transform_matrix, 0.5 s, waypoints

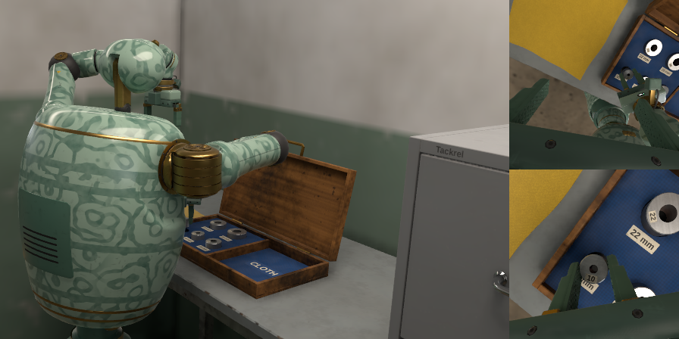R 412 100 906, 28 20 -94, 58 -81 0, 33. L 443 223 1162, 0 0 -100, 0 -100 0, 110. Base. Camera -869 -1065 1474, 79 56 -23, 59 -81 5
right matrix: 0.761 0.583 0.284 0.412 0.547 -0.812 0.202 0.100 0.348 0.002 -0.937 0.906; gripper: 0.033
left matrix: 1.000 0.002 0.002 0.443 0.002 -1.000 -0.001 0.223 0.002 0.001 -1.000 1.162; gripper: 0.110
base: 0.000 0.000 0.000

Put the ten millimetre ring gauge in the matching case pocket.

right matrix: 0.721 0.583 0.375 0.410 0.519 -0.813 0.265 0.099 0.459 0.003 -0.888 0.906; gripper: 0.020
left matrix: 1.000 0.001 0.000 0.442 0.001 -1.000 -0.001 0.222 0.000 0.001 -1.000 1.162
base: 0.001 0.001 0.000
